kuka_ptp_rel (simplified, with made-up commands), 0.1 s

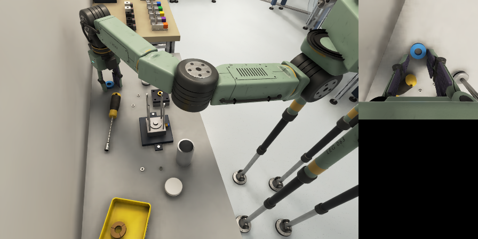R joints -29 96 91 70 84 91 0, 852 -64 22, 0 -1 -100, -64 -77 1, 43. Torso joints 602. Base. Camera 575 513 584, 1 -63 -78, -99 -11 8

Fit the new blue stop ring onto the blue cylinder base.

GRIP(27.7)
